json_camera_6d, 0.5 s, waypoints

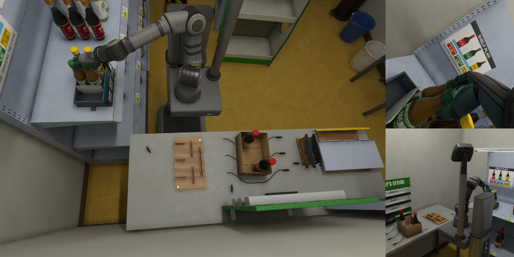R -456 -267 892, -43 12 89, -90 -10 -42, 44, tips 13 11 105, 18 67 105, 3 67 105. Base. Camera 1098, 9 -35 -93
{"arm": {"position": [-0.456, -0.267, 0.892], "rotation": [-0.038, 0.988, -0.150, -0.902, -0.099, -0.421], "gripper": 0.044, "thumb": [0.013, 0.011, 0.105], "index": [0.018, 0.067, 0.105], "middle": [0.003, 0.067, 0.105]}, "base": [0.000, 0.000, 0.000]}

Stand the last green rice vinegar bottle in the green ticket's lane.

{"arm": {"position": [-0.456, -0.267, 0.892], "rotation": [-0.038, 0.988, -0.150, -0.902, -0.099, -0.421], "gripper": 0.009, "thumb": [0.013, 0.028, 0.104], "index": [0.018, 0.052, 0.105], "middle": [0.003, 0.046, 0.104]}, "base": [0.000, 0.000, 0.000]}
